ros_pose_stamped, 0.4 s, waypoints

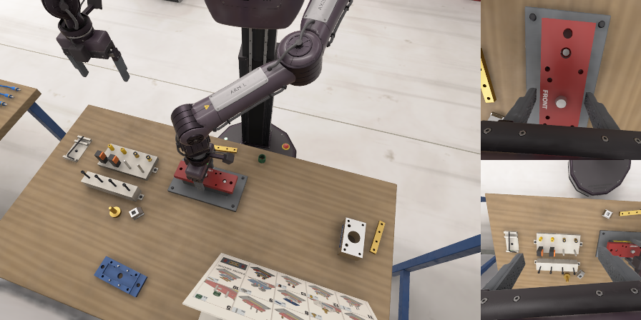R 360 -365 328, 0 0 -100, 0 100 0, 110. L 495 -89 64, 0 0 -100, 99 -14 0, 72. Base. Camera 858 110 857, -48 -11 -87, -17 98 -3
right_pose: {position: {x: 0.3601, y: -0.3650, z: 0.3281}, orientation: {x: 0.000, y: -1.000, z: -0.001, w: 0.001}}
right_gripper: {position: 0.1100}
left_pose: {position: {x: 0.4954, y: -0.0890, z: 0.0636}, orientation: {x: -0.754, y: -0.657, z: -0.001, w: 0.001}}
left_gripper: {position: 0.0718}
base: {forward: 0.0000, left: 0.0000, turn_left: 0.000}

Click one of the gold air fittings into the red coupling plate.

right_pose: {position: {x: 0.3600, y: -0.3650, z: 0.3283}, orientation: {x: 0.000, y: -1.000, z: 0.000, w: 0.001}}
left_pose: {position: {x: 0.4908, y: -0.0798, z: 0.1034}, orientation: {x: -0.753, y: -0.658, z: -0.001, w: 0.001}}
